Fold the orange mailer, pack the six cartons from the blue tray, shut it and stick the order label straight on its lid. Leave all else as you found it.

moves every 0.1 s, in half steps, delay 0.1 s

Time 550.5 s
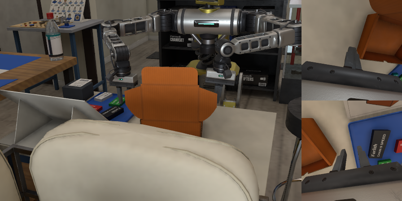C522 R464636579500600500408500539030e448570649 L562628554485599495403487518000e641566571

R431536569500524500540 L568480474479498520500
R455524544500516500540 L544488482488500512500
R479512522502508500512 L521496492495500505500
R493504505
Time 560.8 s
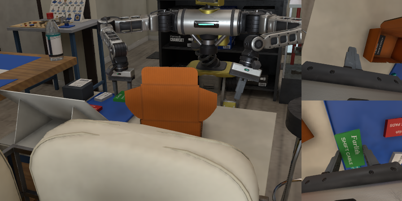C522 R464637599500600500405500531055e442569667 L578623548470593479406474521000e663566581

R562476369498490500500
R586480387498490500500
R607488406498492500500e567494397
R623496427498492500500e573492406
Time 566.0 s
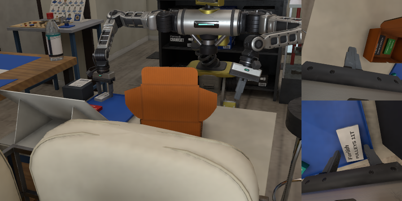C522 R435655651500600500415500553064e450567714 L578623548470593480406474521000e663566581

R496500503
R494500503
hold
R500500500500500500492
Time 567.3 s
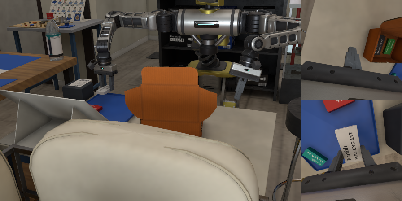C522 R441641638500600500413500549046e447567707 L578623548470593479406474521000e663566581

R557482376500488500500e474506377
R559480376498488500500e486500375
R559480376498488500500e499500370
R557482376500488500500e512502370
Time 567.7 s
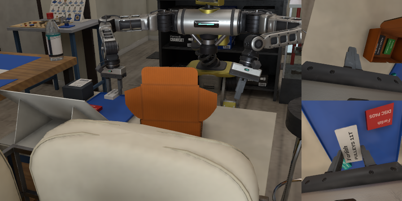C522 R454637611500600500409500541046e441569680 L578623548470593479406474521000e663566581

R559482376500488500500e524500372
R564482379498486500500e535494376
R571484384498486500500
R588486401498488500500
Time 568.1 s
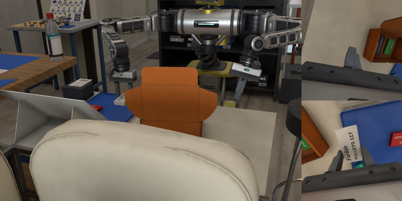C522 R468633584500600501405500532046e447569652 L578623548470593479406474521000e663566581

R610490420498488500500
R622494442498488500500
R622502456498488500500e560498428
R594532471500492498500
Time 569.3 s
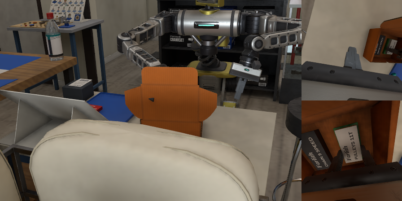C522 R505652562500600500402500519046e469580622 L578623548470593479406474521000e663567581

R500500500500500500510
R500498498500500500513
hold
R500494500
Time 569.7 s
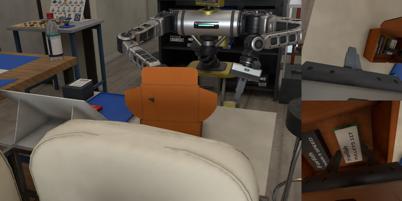C522 R505652561500600500402500519059e470580622 L578623548470593480406474521000e663567581

R500470500
R498440500e492464501
R496414501500498500500e489452504
R483404505500494500500e482452511
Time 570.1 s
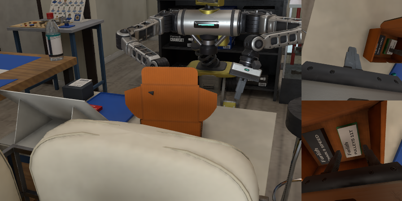C522 R505643561500600500402500519059e469576622 L578623548470593480406474521000e663566581

R440434519500482500500e460466536
R396470531500468500519e445484554
R373496541502460500500e441496567
R373504549502456500500e444500575
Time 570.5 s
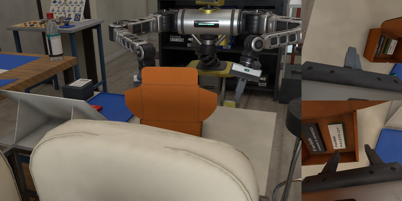C522 R489631566500600499400500502078e460569630 L578623548470593480406474521000e663566581

R379512560500450502500e448504582
R385520571500446502500e453506588
R390524580500442500500e459502589
R395526584500440500500
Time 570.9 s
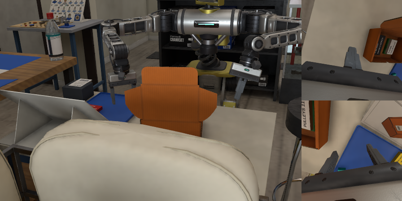C522 R463634580500600500407500464078e449569647 L578623548470593480406474521000e663566581

R398528587500438502500
R398530587500438502500
R400528587500440500500
R405526582500444500500
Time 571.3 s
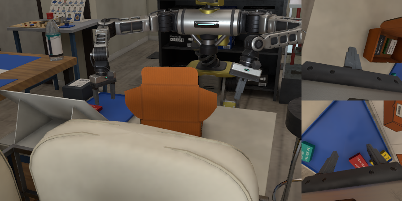C522 R440640599500600499432500426078e442571667 L578623548470593480406474521000e663566581

R422522567500454500500
R446516548502466502500
R470508524500480502500
hold
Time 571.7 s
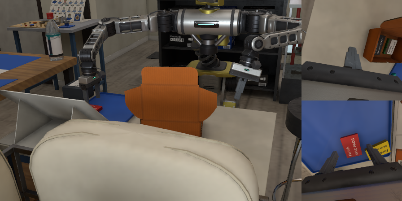C522 R425645612500600500458500409078e441571679 L578623548470593479406474521000e663566581

R500500500
hold
R500502500
R500518502
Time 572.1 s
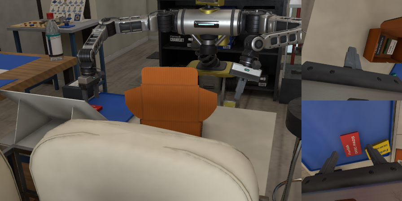C522 R425645612500600499459500409078e441571680 L578623548470593480406474521000e663566581

R498538502
R498546500
R500544500e499506484
R500530500
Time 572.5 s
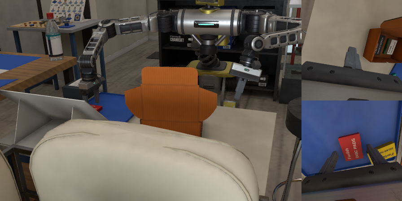C522 R424653612500600500459500409078e442573678 L578623548470593479406474521000e663566581

R500512500500500500500
hold
R500502500
R500500500500500500469
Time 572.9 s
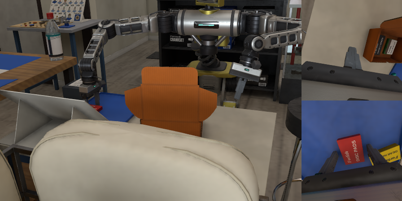C522 R424656612500600500459500409078e442574677 L578623548470593479406474521000e663567581

R500500500
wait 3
R500500500500500500493
hold
R500500500500500500504
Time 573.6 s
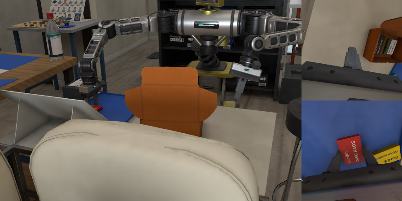C522 R424656612500600500459500409053e442574677 L578623548470593480406474521000e663567581

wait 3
R500470500
R505442495500504500500
R532432472500518500500
R560440449502534500500
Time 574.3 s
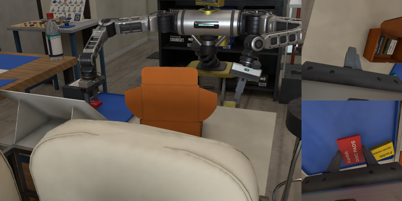C522 R425648611500600500456500410053e441572678 L578623548470593479406474521000e663567581

R583454429502548500500
R595468418500556500500
R602474411500560500500e512492421
R604476411500562500500e519490413
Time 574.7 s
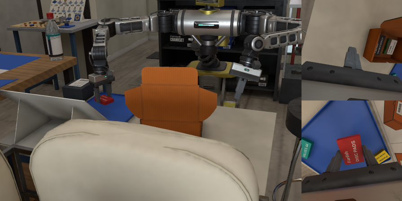C522 R444638595500600500427500432053e442571668 L578623548470593479406474521000e663567581

R604476413500562500500
R605476414500560498500
R608478420498554498500
R615484429498548500500e548496414
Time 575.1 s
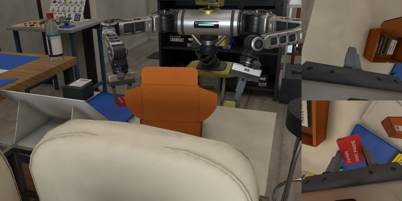C522 R467633576500600500404500471053e448569648 L578623548470593479406474521000e663567581

R621490440500538500500e553494420
R625494449500530500500e558494425
R628498457500526500500
R631498459498524500500
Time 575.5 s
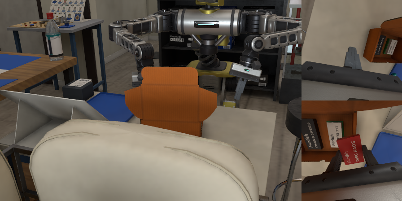C522 R494631564500600500400500498053e460569630 L578623548470593480406474521000e663566581

R631498459498524498500
R625504462500522498500e585502440
R598530470500518500500
R567558478498512500500
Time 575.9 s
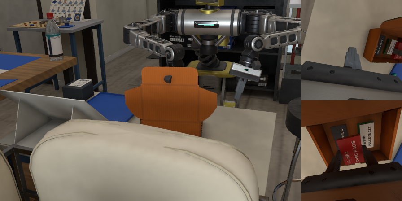C522 R522632556500600501401500515053e478570615 L578623548470593479406474521000e663566581

R533578490
R508580497500502498500
R498562500
R498540500
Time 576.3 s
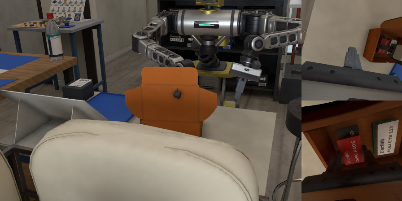C522 R528648554500600501402500519053e487578611 L578623548470593479406474521000e663567581

R500518500
hold
hold
hold
R500504500500500500510
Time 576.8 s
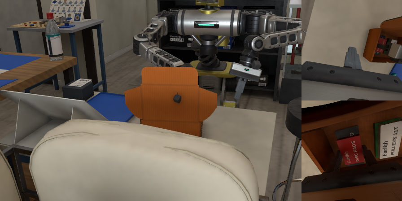C522 R528650554500600500402500519053e488580612 L578623548470593479406474521000e663567581

R500500498500500500513
R500496498
R500490500
R498470500
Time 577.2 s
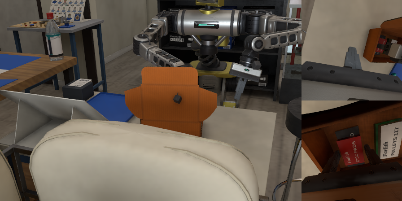C522 R528651554500600500402500519066e488580611 L578623548470593480406474521000e663567581

R496442501e488462500
R491416504
R473410509
R431440522
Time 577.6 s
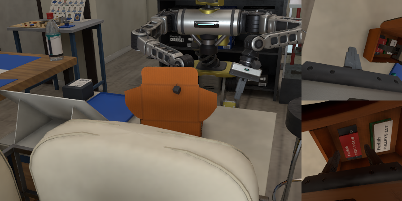C522 R527639554500600500402500519066e485573612 L578623548470593479406474521000e663566581

R390478534500500500491
R371498539e410494565
R369502541e418490567
R369502541
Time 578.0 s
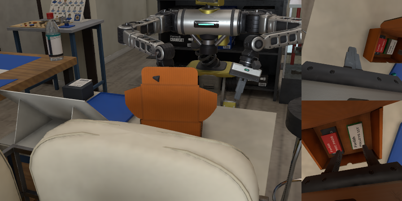C522 R506631560500600499402500519057e469569622 L578623548470593480406474521000e663566581

R370502543
R372504543
R372512547e455502567
R373518549e461500568
